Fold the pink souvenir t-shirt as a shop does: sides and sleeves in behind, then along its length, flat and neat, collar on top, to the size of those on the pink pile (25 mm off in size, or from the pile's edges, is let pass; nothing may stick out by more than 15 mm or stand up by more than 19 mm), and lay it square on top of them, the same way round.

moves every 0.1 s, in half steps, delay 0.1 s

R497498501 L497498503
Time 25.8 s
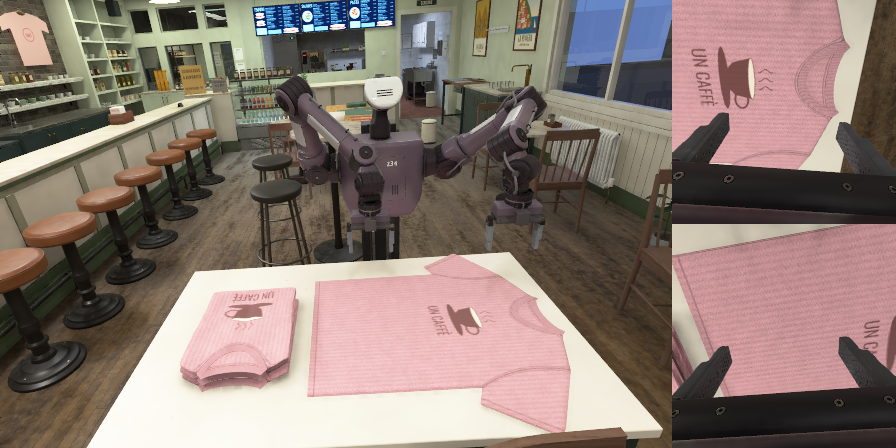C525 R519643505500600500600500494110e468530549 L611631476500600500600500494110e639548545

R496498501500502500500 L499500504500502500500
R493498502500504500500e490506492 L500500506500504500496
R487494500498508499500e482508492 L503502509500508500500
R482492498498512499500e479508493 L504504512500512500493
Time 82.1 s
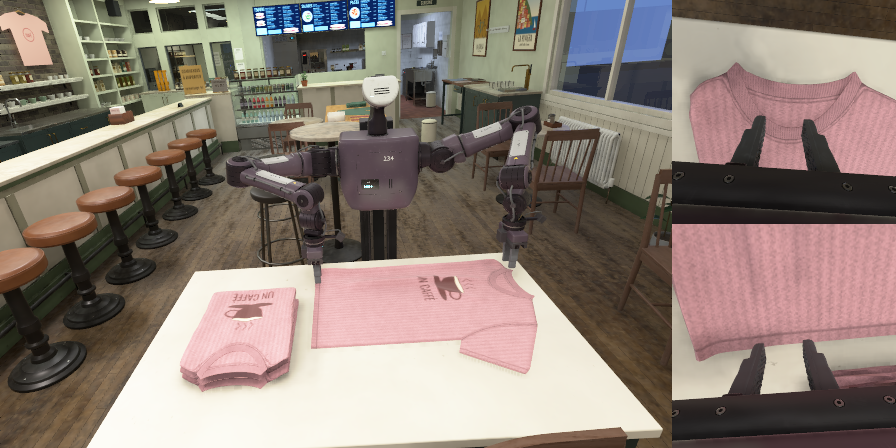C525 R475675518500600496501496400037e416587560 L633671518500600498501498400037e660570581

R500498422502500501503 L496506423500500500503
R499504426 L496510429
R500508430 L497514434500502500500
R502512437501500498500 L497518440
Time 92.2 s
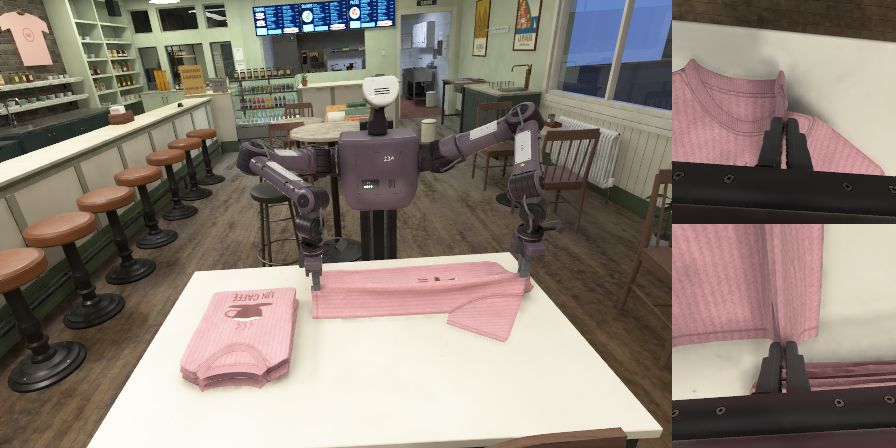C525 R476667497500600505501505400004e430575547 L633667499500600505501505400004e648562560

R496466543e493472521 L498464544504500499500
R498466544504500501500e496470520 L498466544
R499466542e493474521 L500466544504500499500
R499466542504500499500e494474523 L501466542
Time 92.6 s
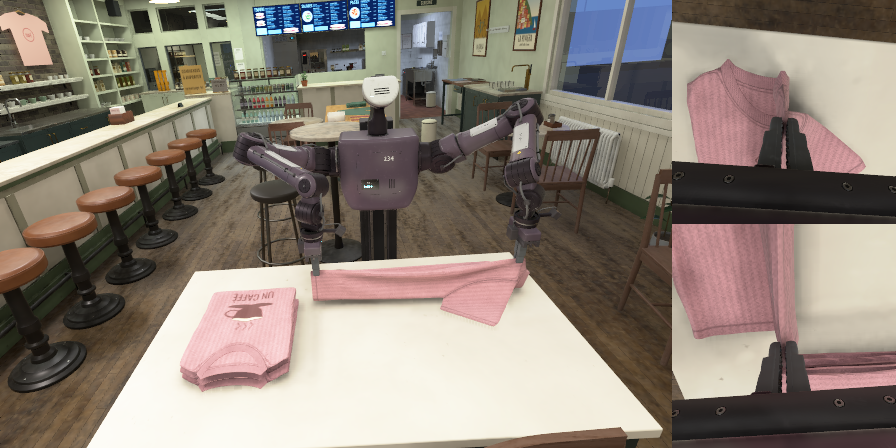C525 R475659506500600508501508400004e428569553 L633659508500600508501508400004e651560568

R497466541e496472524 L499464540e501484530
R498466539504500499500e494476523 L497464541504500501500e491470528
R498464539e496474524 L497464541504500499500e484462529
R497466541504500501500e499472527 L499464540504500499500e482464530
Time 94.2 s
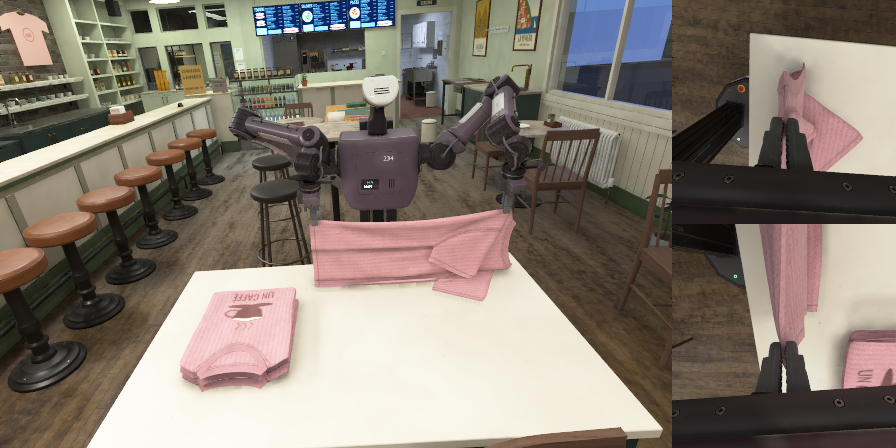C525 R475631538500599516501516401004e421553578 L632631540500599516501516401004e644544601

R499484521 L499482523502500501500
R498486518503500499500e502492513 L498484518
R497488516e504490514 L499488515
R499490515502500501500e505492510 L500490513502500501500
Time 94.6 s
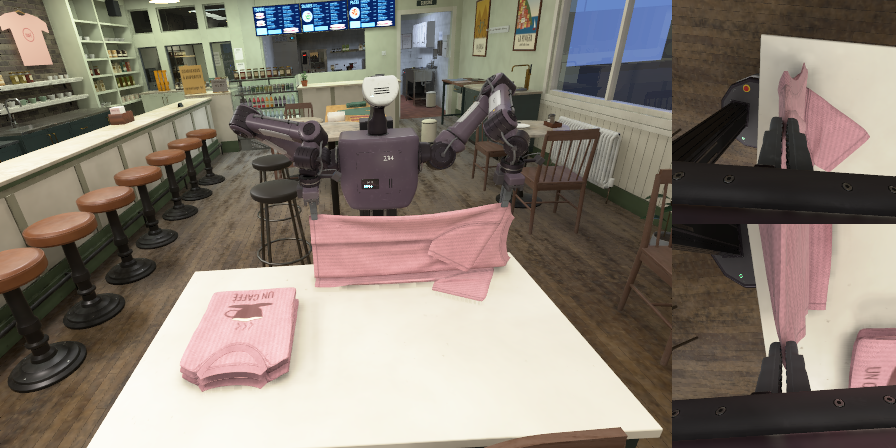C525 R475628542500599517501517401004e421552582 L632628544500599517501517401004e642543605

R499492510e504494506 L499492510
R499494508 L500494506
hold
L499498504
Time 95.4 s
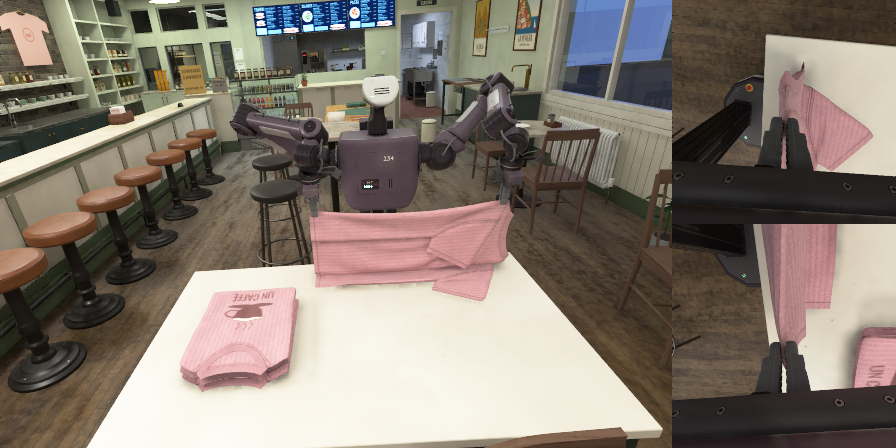C525 R475627544500598518501518402004e421551584 L632627545500598518501518402004e641543607

hold
hold
hold
hold
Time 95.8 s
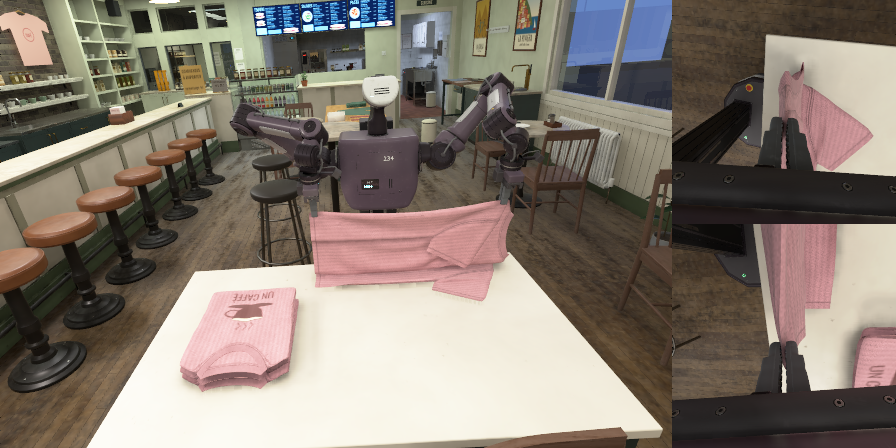C525 R475627544500598518501518402004e421551584 L632627545500598518501518402004e641543607

hold
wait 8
R500484525506500500500e508486515 L499486527504500499500e480484510
R501484536510500501500e513476523 L500484538509500499500e470476513
R499542483504500501500e517490474 L501542485504502499500e511500455
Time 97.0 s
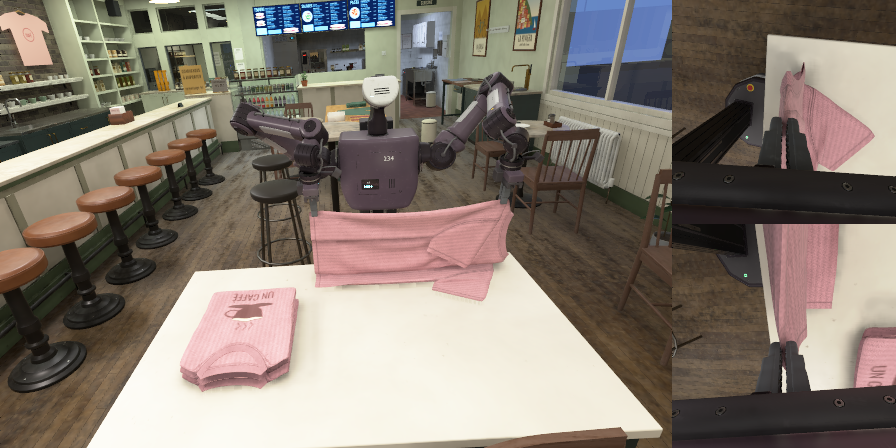C525 R475626545500598520501520402004e422550585 L632626547500598519501519402004e640542608

R501610414498500499500e523510413 L501612414498502499500e553530383
R503634377496500499500e531522388 L503636377496500501500e551546357
R503624377494500500500e534528396 L505624377494498500500e531546369
R500590405e528534415 L502588406e510536394
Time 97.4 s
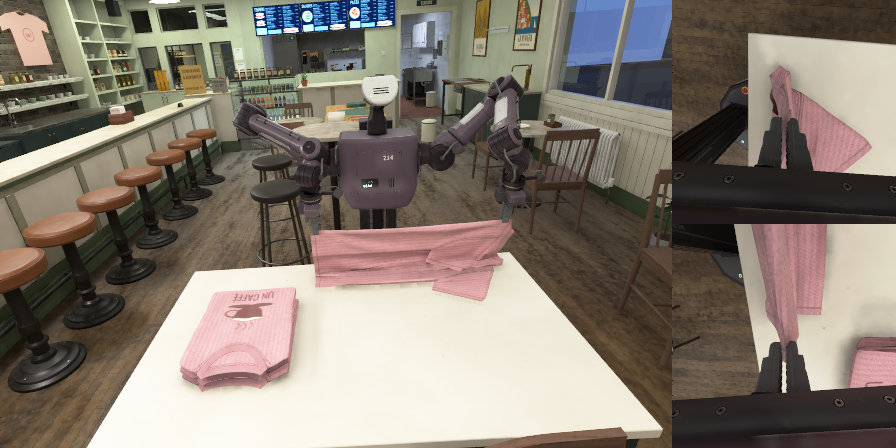C525 R475643533500598521501521402004e427550571 L633644534500598520500520402004e645546589

R498548436494500500500e514540437 L498546436e494522422
R498522461e505536460 L496518461e491512451
R498514480e502528473 L496512480e494508468
R499510491e501516484 L499510491e496504482
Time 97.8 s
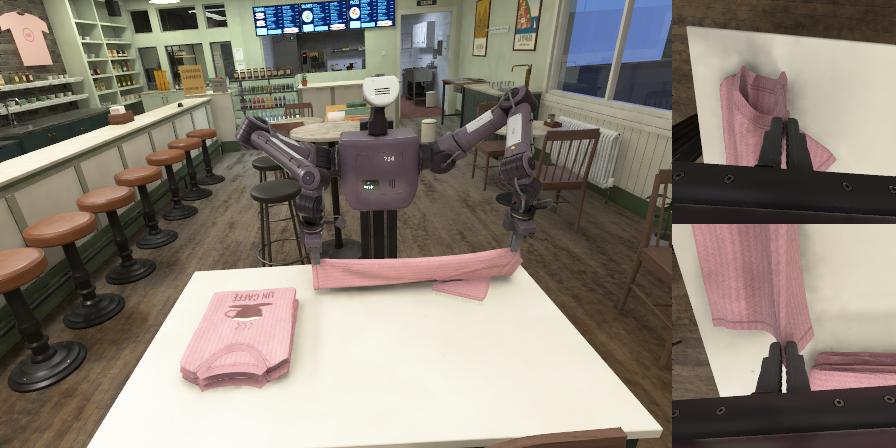C525 R476657516500598518501518402004e431558557 L633657518500598518501518402004e646551571

hold
hold
hold
hold
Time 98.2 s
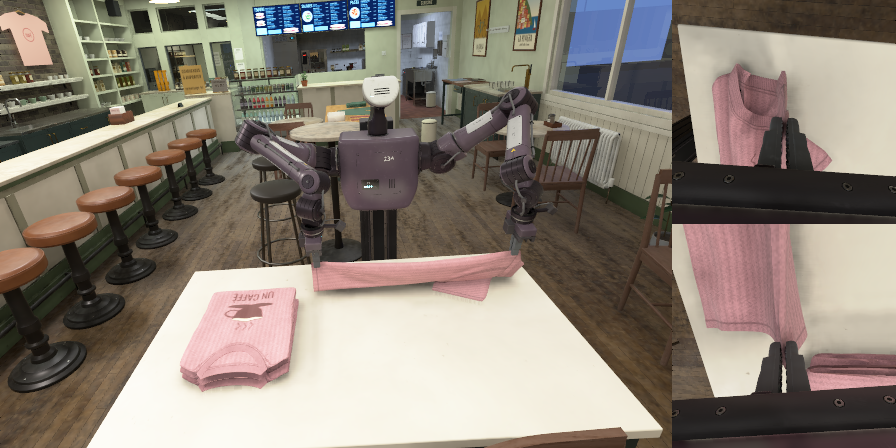C525 R476658515500598518501518402004e431560556 L633659516500598517501517402004e645552570

hold
hold
hold
hold
hold
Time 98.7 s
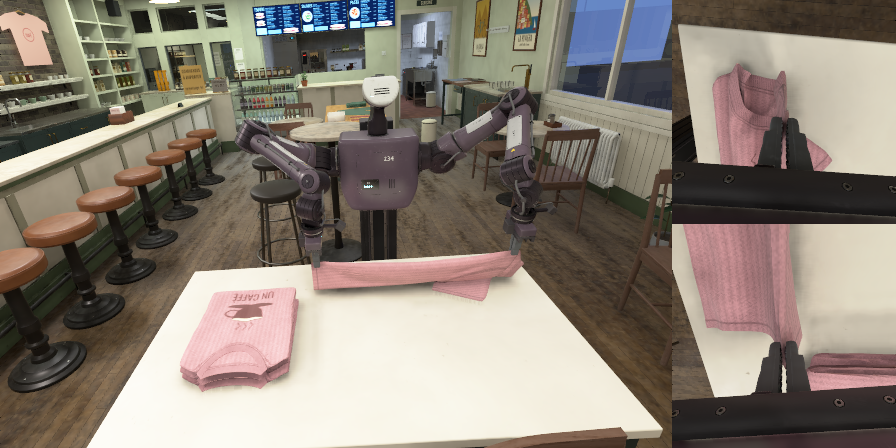C525 R476658515500598518501518402004e431560556 L633658516500598517501517402004e645552570

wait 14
R499496502 L499494504
R499492504500502500500 L498490506499500502500
R498486506 L499486508
R497484509 L499482508
R498478512 L499478510
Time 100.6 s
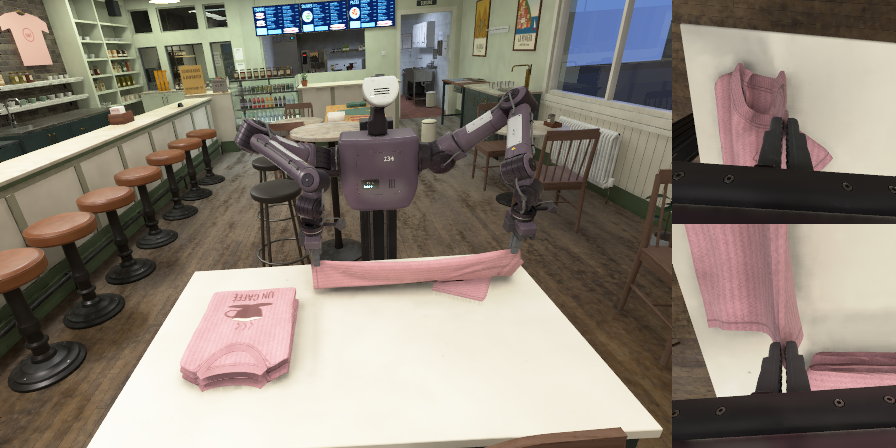C525 R475657515500598517500517402004e430559556 L633657517499599517501517401004e646551571

R498474514 L498474514
R499472516 L499470516
R499470516 L500468519
R498470520 L499470521
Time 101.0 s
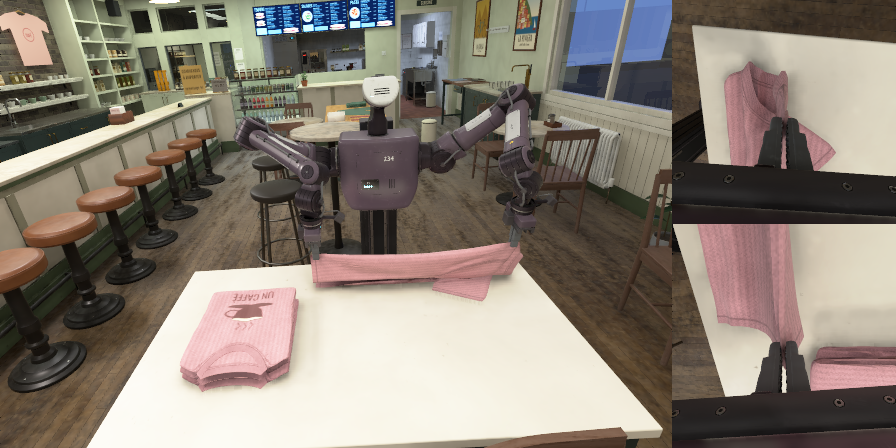C525 R475652517500598517500517402004e429558559 L633652519499599517501517401004e646549575

R499472521 L499470521
R499472523 L499470523
R498472525 L499472523
R498476525 L499476523
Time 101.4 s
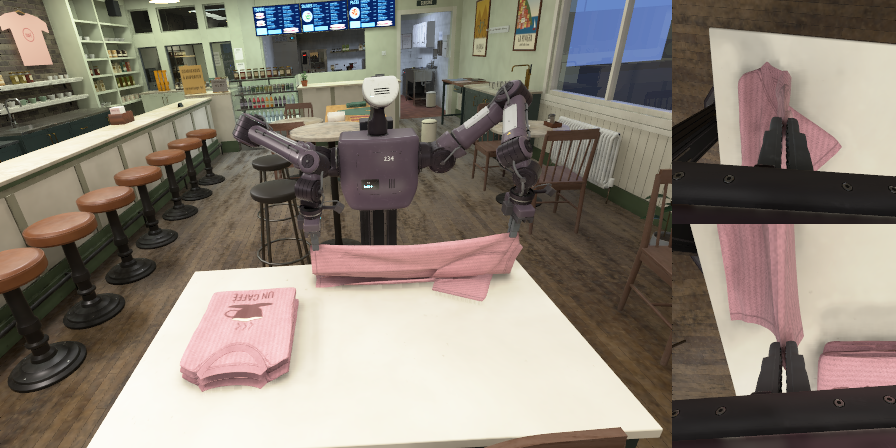C525 R475645522500598517500517402004e427556564 L633645523499599517501517401004e646547581

R499480523 L501478523
R500482519 L499482521
R499486516 L499486516
R498492512 L500490513
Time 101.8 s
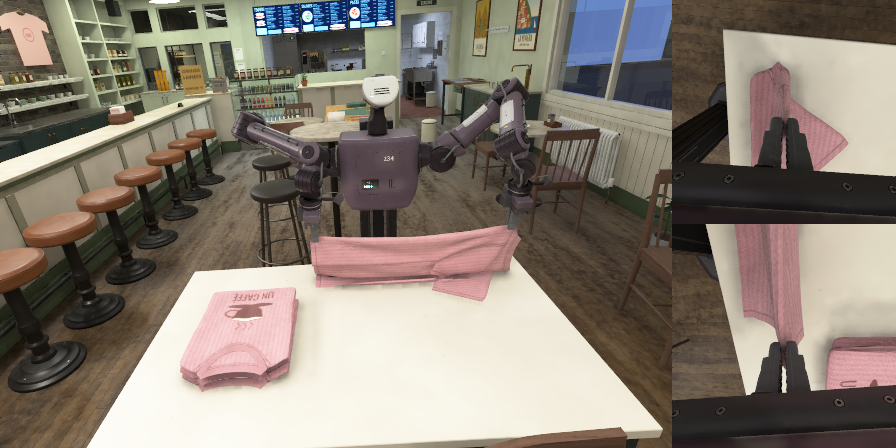C525 R475641526500598517500517402004e425555567 L633641528499599517501517401004e645546587

R497494508 L499492508
hold
L499498504
hold
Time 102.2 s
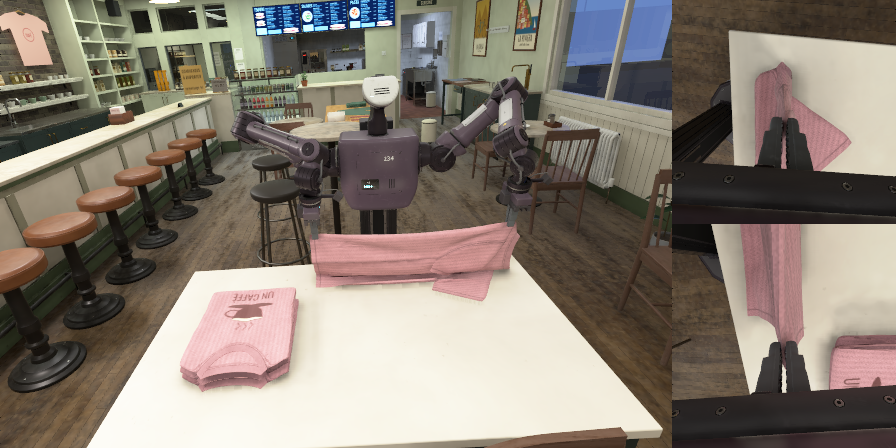C525 R475640528500598517500517402004e425555569 L633639529499599517501517401004e645546588

hold
hold
hold
hold
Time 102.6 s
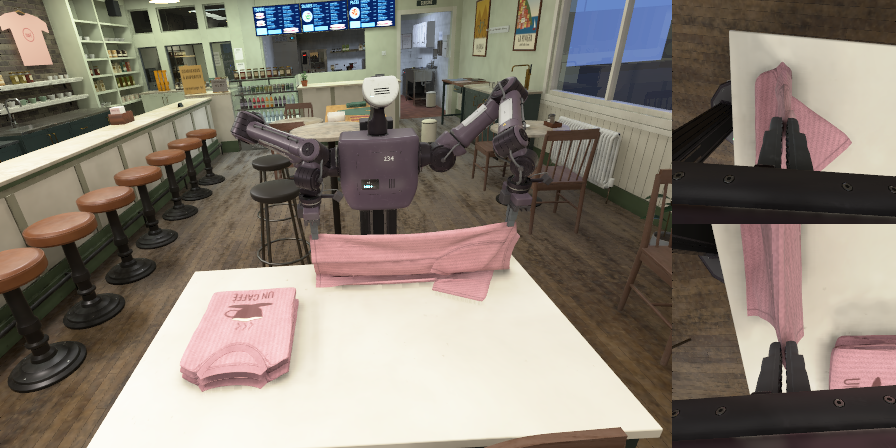C525 R475640528500598518500518402004e425555569 L633640530499598517501517402004e645546589

hold
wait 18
R500500500 L498502499
R501504498500498500500 L497504495503500499500
R500508494502498501500 L499508491
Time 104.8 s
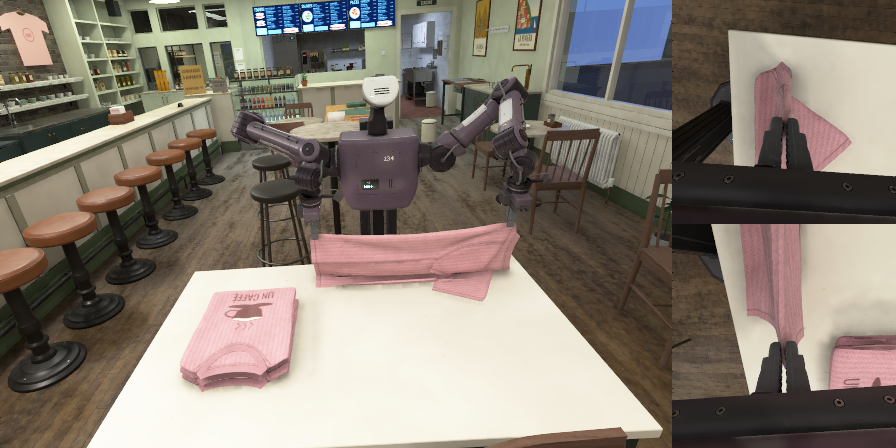C525 R475640527500598518501518402004e425555568 L633640529499598517501517402004e645546588

R500512487 L500512487503500499500
R499516483503500499500 L499516483
R498520480503500499500e518498477 L501518479502500501500
R497524476502500501500 L499522477504500501500
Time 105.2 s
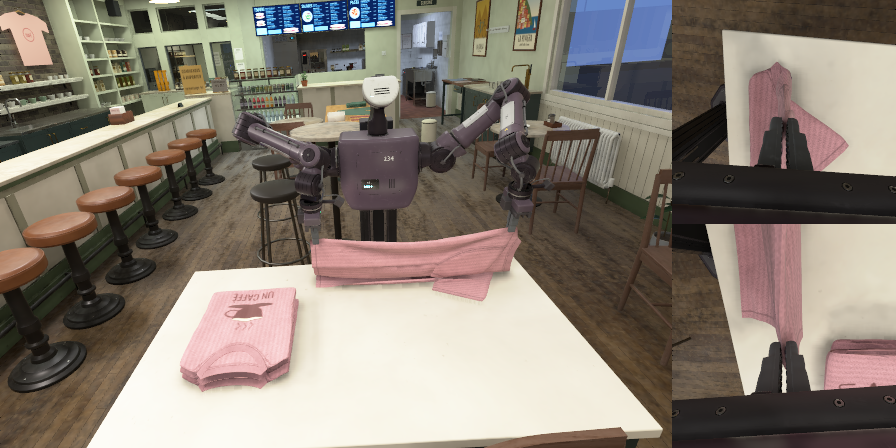C525 R476643524500598519501519402004e427555565 L633643525500598519501519402004e645546583

R500526475502500501500 L500526475
R501526473 L500528475503500499500
R501526473502500501500 L500526475
R497528476503500499500 L500526475502500501500
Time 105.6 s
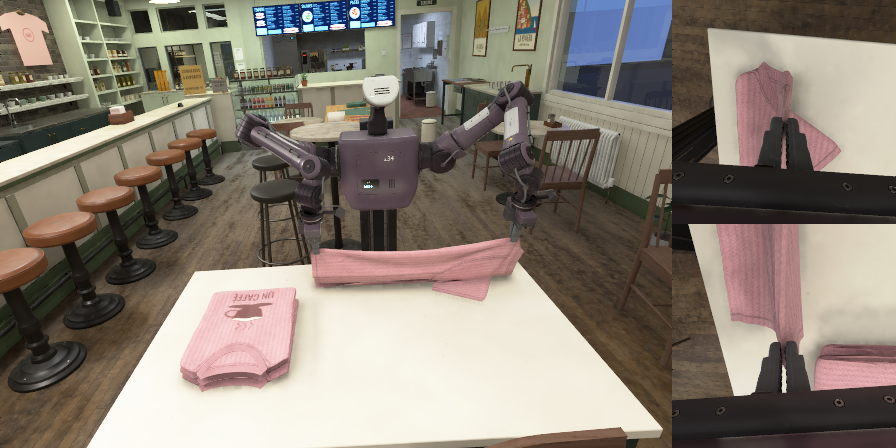C525 R476649517500598521501521402004e431556559 L633649519500598522501522402004e643547573

R499528477503500499500 L499526477502500501500e495518456
R499526479502500501500 L499526479503500499500e501526458
R497524482502500501500 L499524483
R499520485502500501500 L501520485502500501500
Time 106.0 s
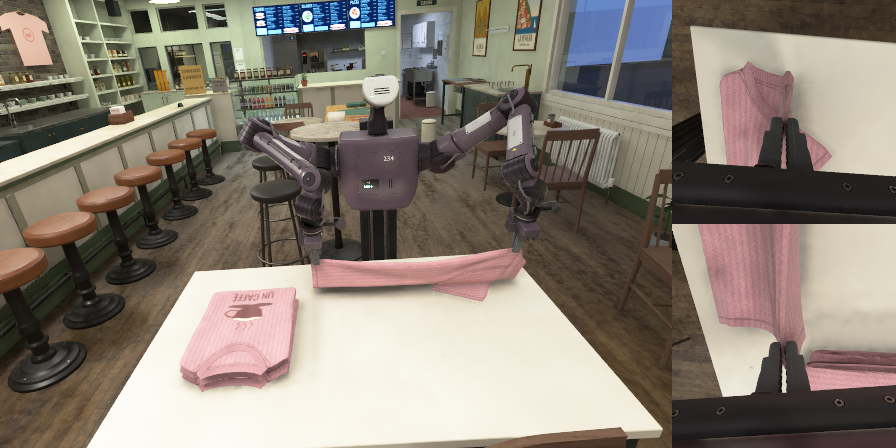C525 R476655512500597523501524403004e434558553 L633656514500597524501524403004e643551565

R499516489502500501500 L499514489
R500510494503500499500 L498508493503500499500
R499506497 L499504497
hold
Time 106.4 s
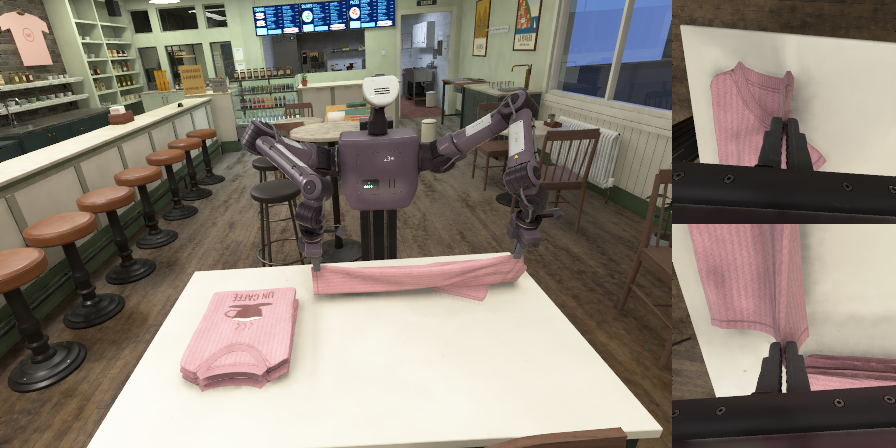C525 R476659509500597525501525403004e437560550 L633659511500597526501526403004e642553560

hold
L499498502
hold
hold
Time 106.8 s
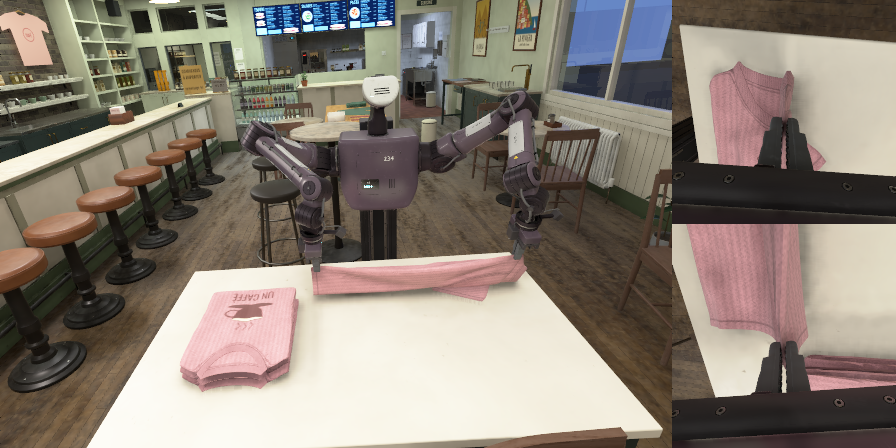C525 R476659509500597525501525403004e437560550 L633659511500597526501526403004e641554560

R499500502502500501500
hold
hold
R497498501
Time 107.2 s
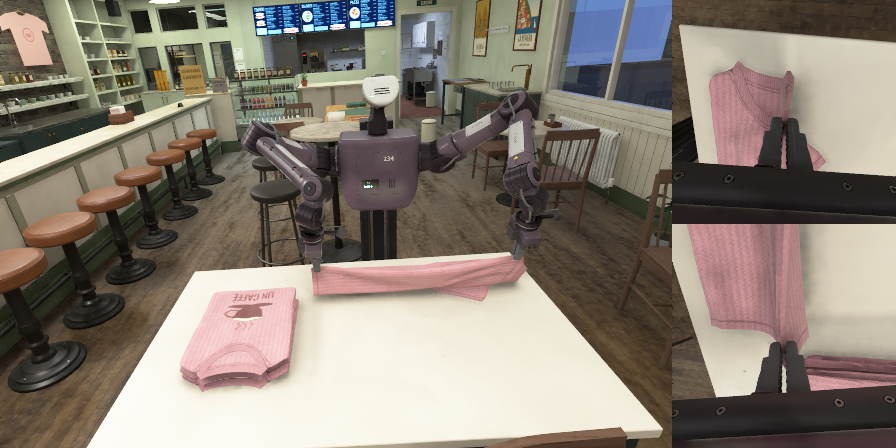C525 R476659509500597526501526403004e437560549 L633659511500597526501526403004e641554559

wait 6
R496468539 L501466540502500501500
R494450561 L503450562
R495508509497502501500 L501506509497500501500e496500494
R497586432497502501500 L502584431496500501500
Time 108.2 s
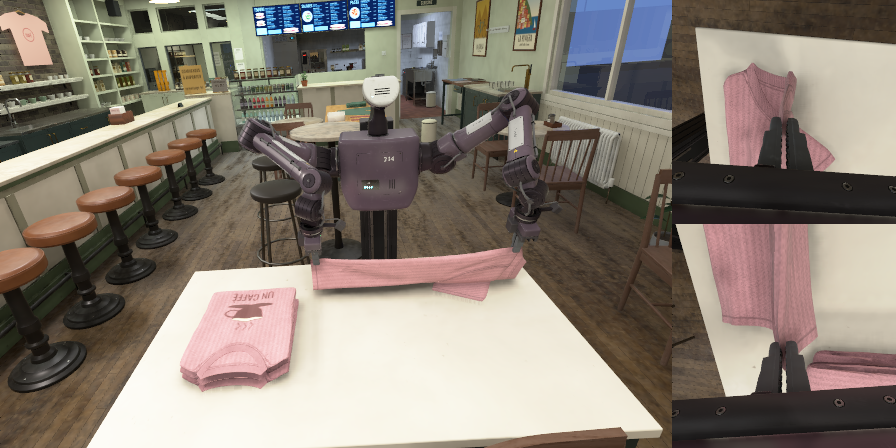C525 R475653515500597525501525403004e433558555 L633654517500597526501526403004e644551567

R498628384498500499500 L501626382496500499500
R500612380492500499500e549574428 L501614382492500499500
R500578405485500499500e529574451 L500578405485500499500
R499544441485500499500e519558468 L499540441485500499500
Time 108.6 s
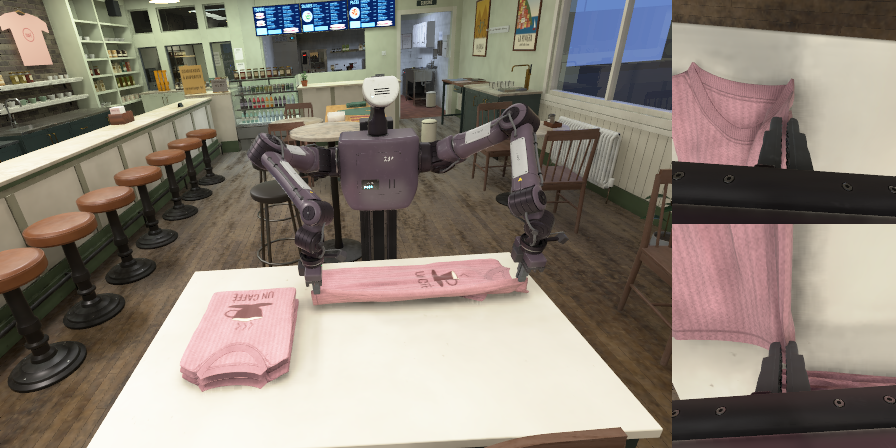C525 R475675495500597524500524403004e443571539 L634676497500597524501524403004e637562546

R498524468489500501500e515542480 L496520467489500501500
R498518480492500499500e509534486 L497518478492500499500
R498524487494500500500e506530489 L501522485494500498500
R497518491 L499516491
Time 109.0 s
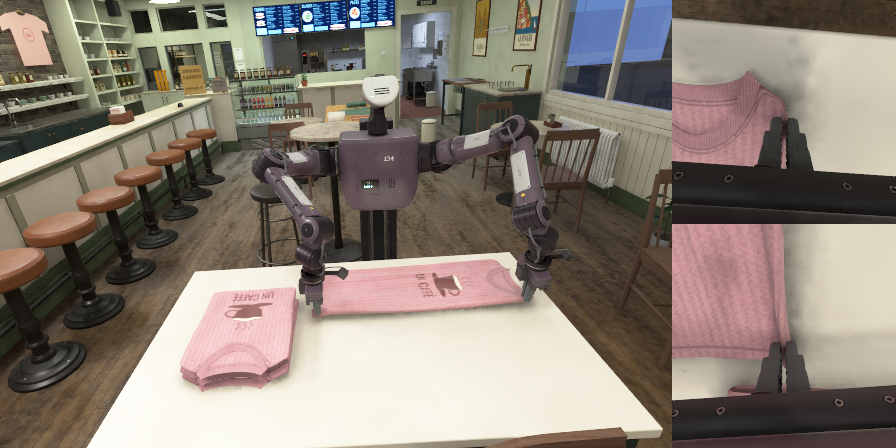C525 R475683486500599516501516401004e445580535 L633683488500599516501516401004e635569540

hold
hold
hold
hold
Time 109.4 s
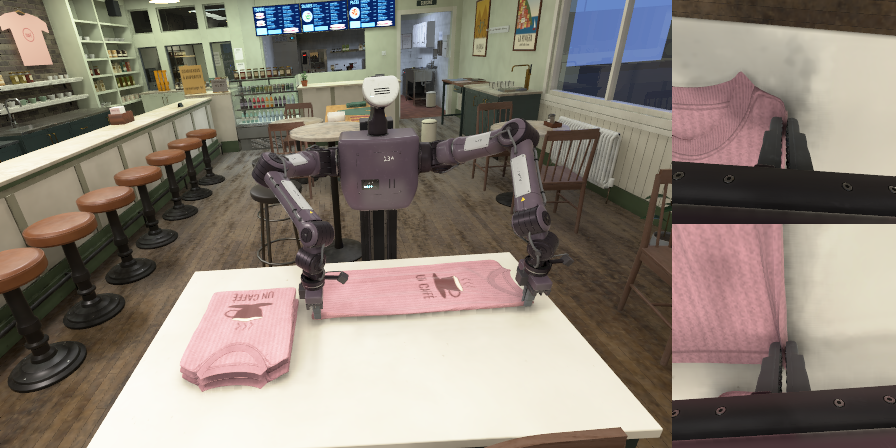C525 R475685484500599515500515401004e445582535 L633685486500599515501515401004e634570539

hold
hold
R499500502500500500512 L499498502499500502512
hold
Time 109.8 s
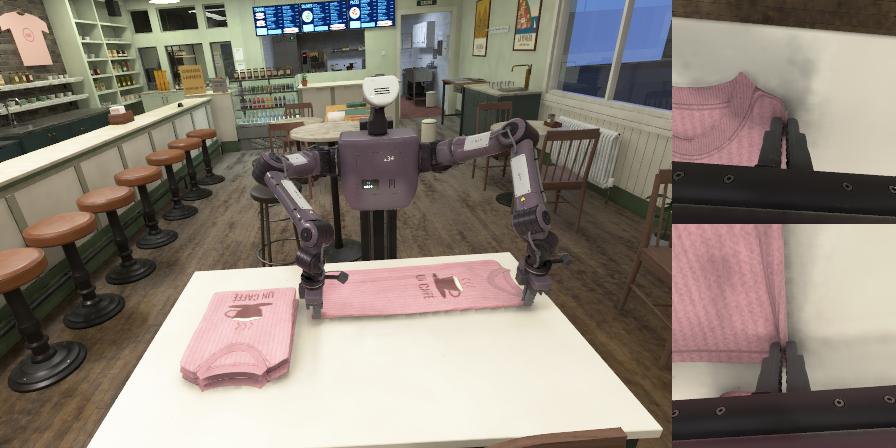C525 R475685484500599514500514401004e445582535 L633685486500599515501515401004e634570539

hold
hold
hold
hold
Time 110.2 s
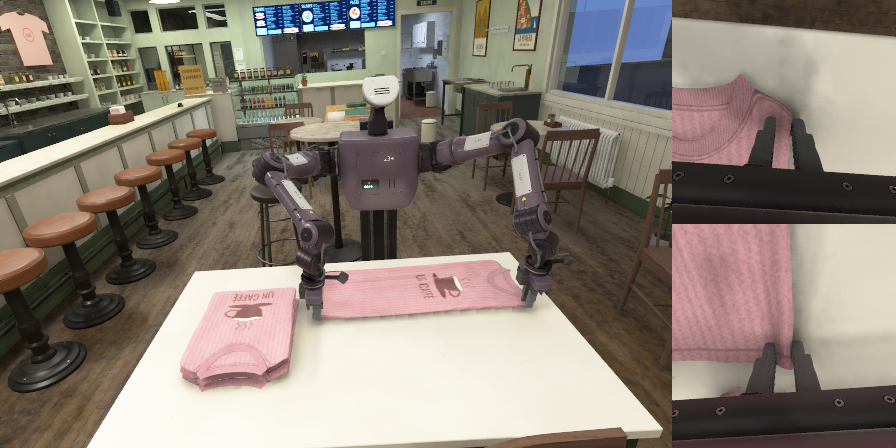C525 R475685484500599515500515401016e445582535 L634685486499599514501515401016e635570540

hold
R499498496492498499500 L500496494492500499500
R499496485484498499500 L499494485484500499500
R499492479482500498500 L499492479481500500500
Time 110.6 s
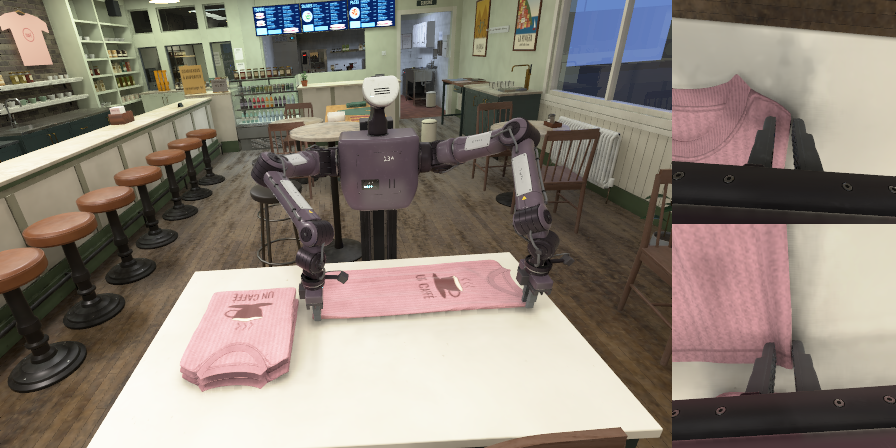C525 R475685483500599511501511401016e444582535 L634685485499599510501510401016e636570540

R497490476481500500500 L499490477481500500500
R500490481487502500500 L499490483487502500500
R501490492496506499505 L498490493496504499505
R499488497500512500500 L498486499500506500500
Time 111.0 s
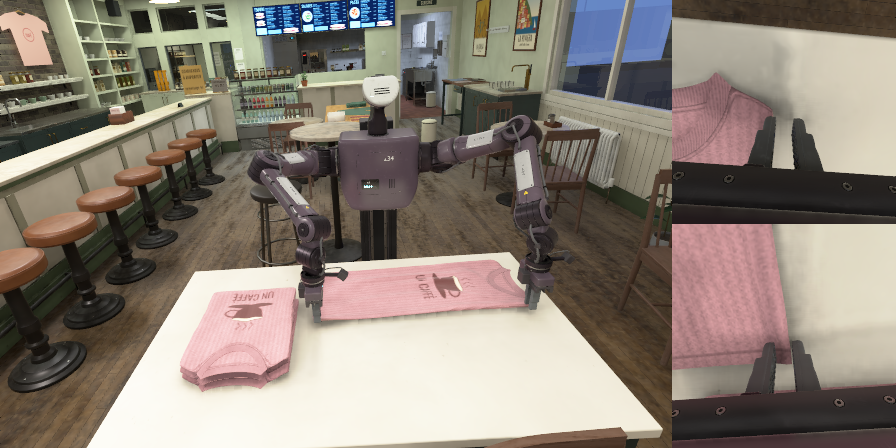C525 R475683479500600500500500400016e441581537 L634684480499600500500500400016e639569544

R500482500500516500511 L497480501500508500510
R505472504498522499500 L498470506500510500500
R508464507500528500517 L497462509500514500507
R514456509500532500500 L495456515500516500500
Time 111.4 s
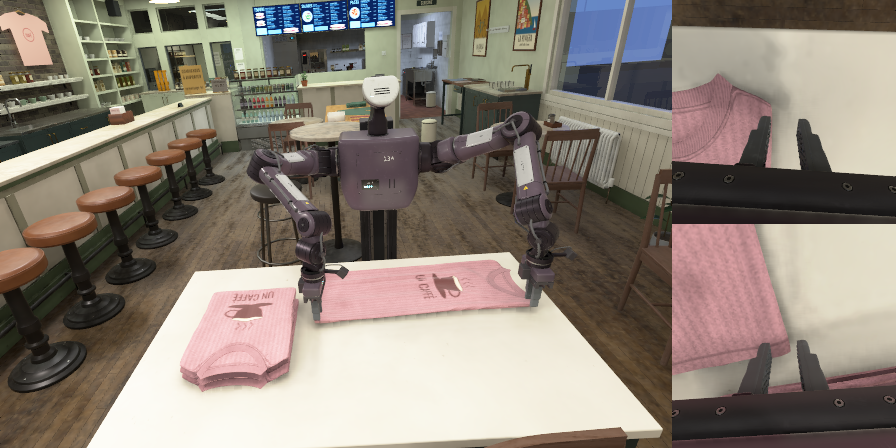C525 R476679478500600500486500401032e440580538 L633679480499600500493500400032e639567545

R520452511500534500506 L496452520500516500506
R524448516500534500500 L494446525500516500500
R529444520500534500505 L494442532500516500505
R534442524500532500500e514468502 L492440537500516500500e511474537
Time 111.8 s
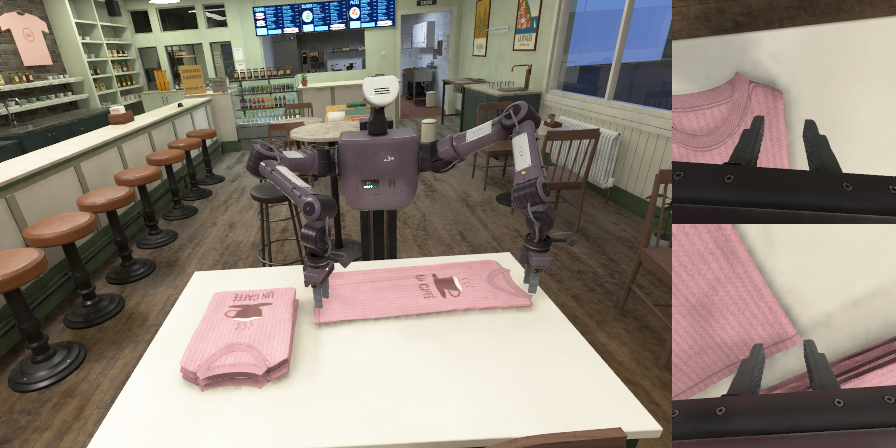C525 R481668481500600499461500408044e440576539 L632668485499600500480499402044e640560551

R536442525500530500504e520460504 L493440542501516498504e512476540
R534448524500526500500e520464504 L491446539500514500500e507478536
R529456522500522500500e520466504 L493456534500510500500
R520468515501516498500e516476503 L494468525500508500500
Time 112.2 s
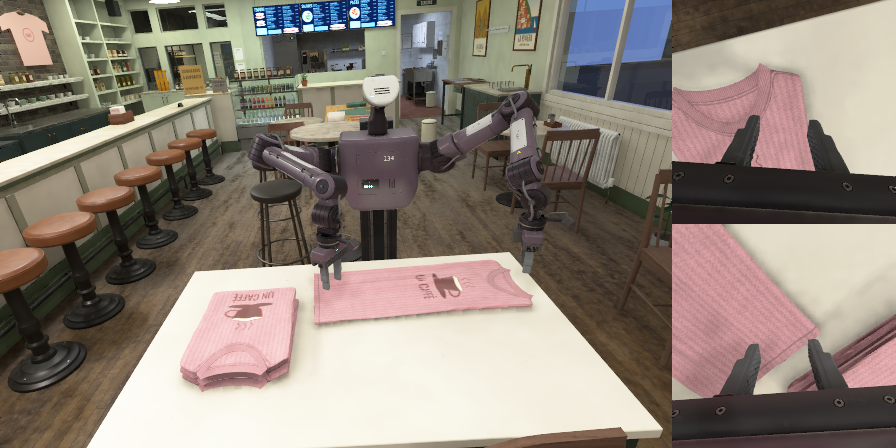C525 R489656486500600499442499419048e442568541 L631656493499600499470499405048e643554561

R515480511501510498500 L494476517
R506490506 L496488511
hold
R499498504
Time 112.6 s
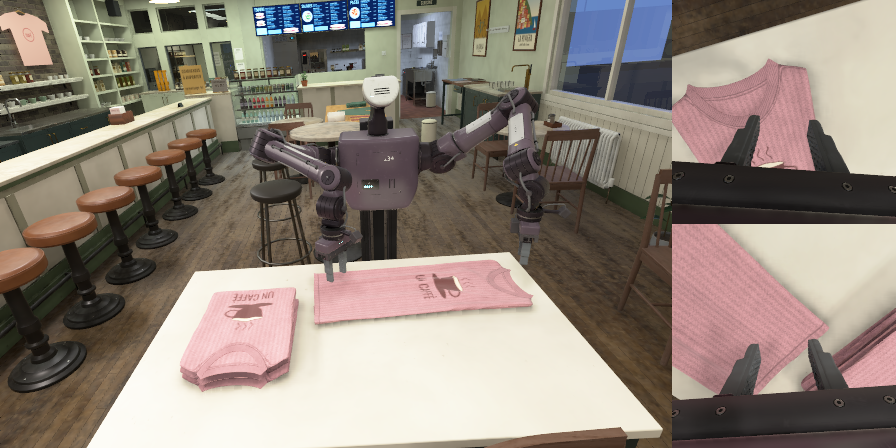C525 R492652487500600499437500423048e443565542 L630652496499600499467499406048e644552566

hold
hold
L499496504
R497500501 L501496504
L504496506500498500500
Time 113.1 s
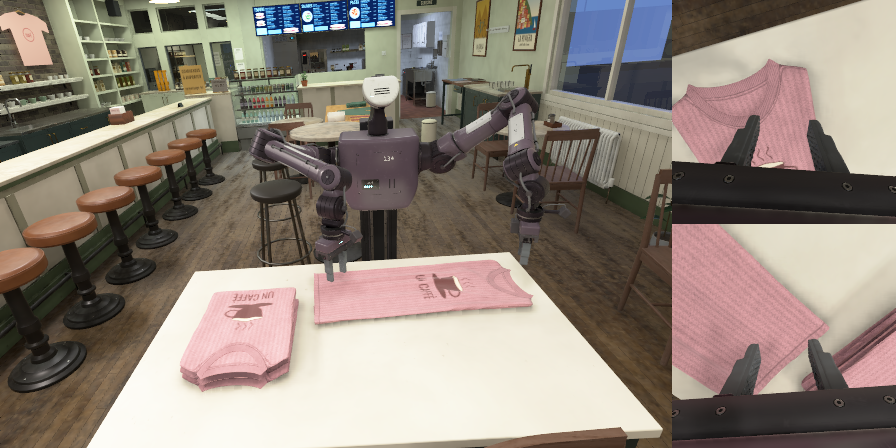C525 R492652487500600500437500423048e443565542 L630652496499600499467499406048e644552566

L506496506499496502500
L510496509497496503500
L513496513496494505500
L515496513496492507500e513504519
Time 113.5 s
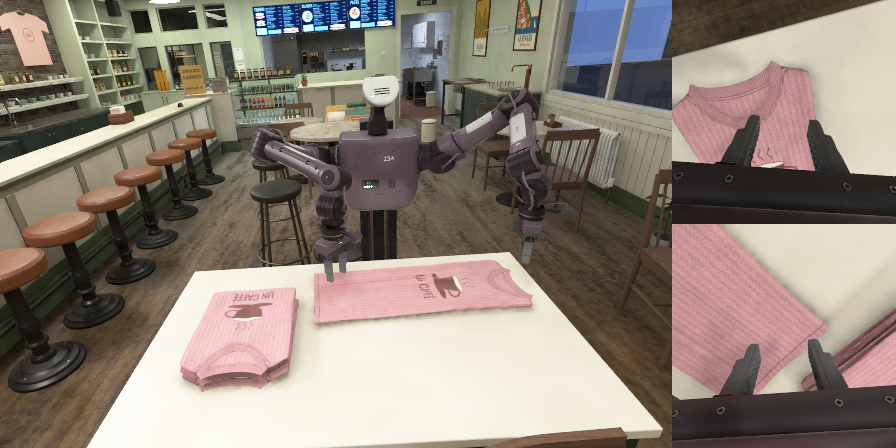C525 R492652487500600500437500423048e443565542 L632652497498600498469498405048e645552568

L513496513496492507500
L511496516496492507500
L511500518495490509500
L508502520494490511500
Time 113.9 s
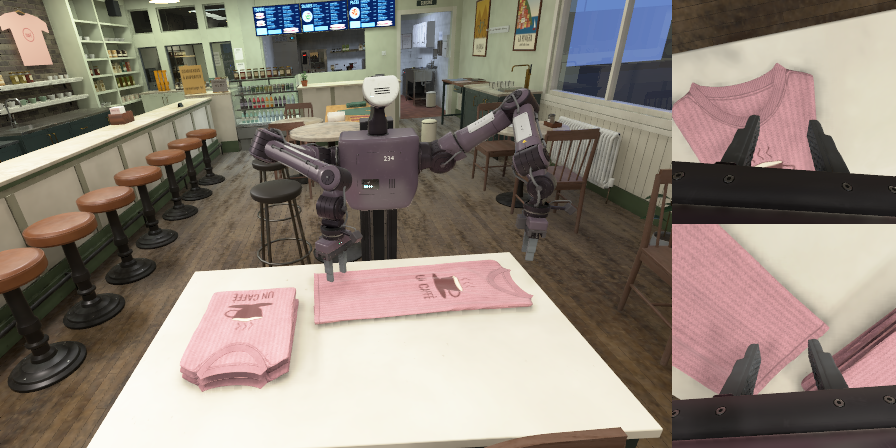C525 R492652487500600500437500423048e443565542 L635651499493600495475493403048e649554574

L502506520496490513500
L496508518495490515500
L490510518494492517500
L482514517494494519500
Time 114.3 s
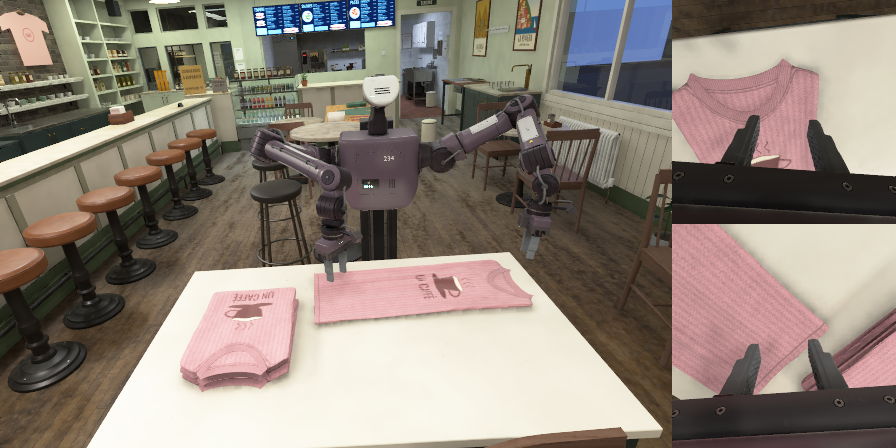C525 R492652487500600500437500423048e443565542 L636653503483598490484487402048e655560582

L472516516493496521500
L460516512495496522500e522548522
L449516508494498523500e522556516
L437514505494502525500e520564509
